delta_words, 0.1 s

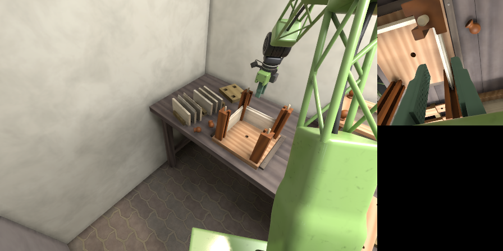R 348 504 705, 0 100 0, 69 0 73, 31. Base. Camera 723, 0 71 70, 100 0 0

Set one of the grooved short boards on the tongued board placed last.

R left 19 up 34 away 20 cw 1 B500500500
